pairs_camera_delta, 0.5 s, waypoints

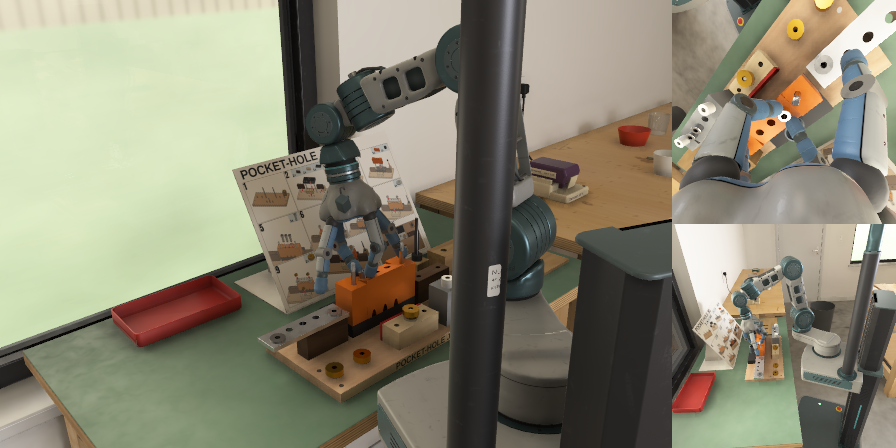R 48 78 1134, 21 96 18, -62 -1 78, 14, tips 0 -16 157, 98 0 156, 0 17 157, -98 0 156. Base. Camera 609, -4 -93 -37

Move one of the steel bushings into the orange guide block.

position x=-1 y=-6 z=-1 rotation rx=+0.0 ry=+0.0 rz=+0.1 grip=+10 thumb thumb_x=+0 thumb_y=-6 thumb_z=+0 index index_x=+4 index_y=+0 index_z=-2 middle middle_x=+0 middle_y=+6 middle_z=+0 ring ring_x=-3 ring_y=+0 ring_z=-1
